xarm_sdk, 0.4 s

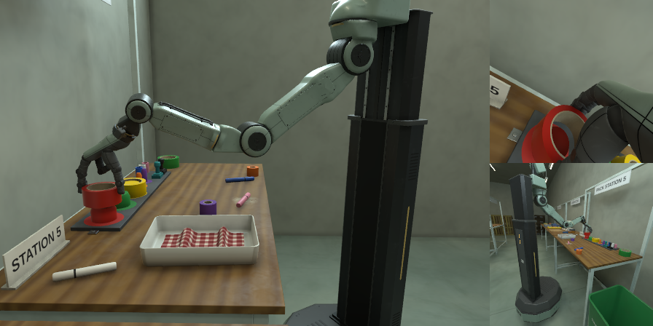R 812 -231 950, -1 0 -100, 76 -65 0, 98, tips 20 0 150, 31 118 151, 8 117 151, -14 51 67. Base. Camera 962 826 1246, -50 -84 -22, -86 51 1
arm.set_servo_cartesian([811.6, -230.9, 949.8, -179.7, 0.3, 49.1])
arm.set_gripper_position(726)
arm.move_thumb(19.6, -0.3, 149.6)
arm.move_index(30.5, 117.7, 151.1)
arm.move_middle(8.0, 116.6, 150.6)
arm.move_ring(-13.6, 51.3, 67.3)
base.move(0.0, 0.0, 0.0)

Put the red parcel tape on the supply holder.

arm.set_servo_cartesian([811.4, -231.9, 920.0, -180.2, 0.2, 48.6])
arm.set_gripper_position(619)
arm.move_thumb(20.6, 25.7, 150.2)
arm.move_index(29.6, 105.5, 153.2)
arm.move_middle(8.1, 104.4, 150.5)
arm.move_ring(-13.5, 50.9, 67.5)
